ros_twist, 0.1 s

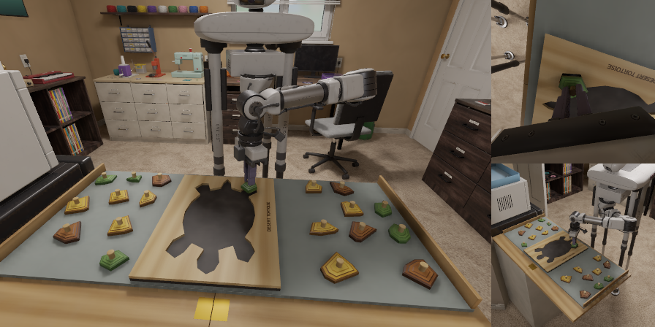R 554 -82 64, 0 0 -100, 95 30 0, 13. Base. Camera 1147 -193 449, -86 14 -48, 16 99 1

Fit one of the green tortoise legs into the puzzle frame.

twist: {linear: {x: 0.000, y: 0.000, z: 0.000}, angular: {x: 0.00, y: 0.00, z: 0.00}}
gripper: {position: 0.000}
cmd_vel: {linear: {x: 0.000, y: 0.000}, angular: {z: 0.00}}
